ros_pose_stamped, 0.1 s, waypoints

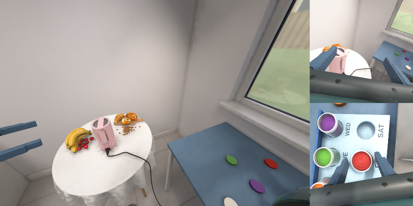R 39 -639 825, -41 -23 -88, -49 87 0, 61. L 417 322 1135, 62 -76 -19, -78 -63 -1, 110. Base. Camera 118 -17 1387, 84 -16 -51, -18 -98 0
right_pose: {position: {x: 0.0393, y: -0.6393, z: 0.8253}, orientation: {x: 0.245, y: -0.939, z: 0.059, w: 0.236}}
right_gripper: {position: 0.0609}
left_pose: {position: {x: 0.4174, y: 0.3221, z: 1.1347}, orientation: {x: 0.694, y: -0.334, z: 0.577, w: 0.271}}
left_gripper: {position: 0.1100}
base: {forward: 0.0000, left: 0.0000, turn_left: 0.000}

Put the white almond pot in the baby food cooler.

right_pose: {position: {x: 0.0380, y: -0.6411, z: 0.8402}, orientation: {x: 0.247, y: -0.937, z: 0.060, w: 0.238}}
left_pose: {position: {x: 0.4172, y: 0.3223, z: 1.1342}, orientation: {x: 0.694, y: -0.334, z: 0.577, w: 0.271}}
base: {forward: 0.0005, left: -0.0002, turn_left: 0.000}
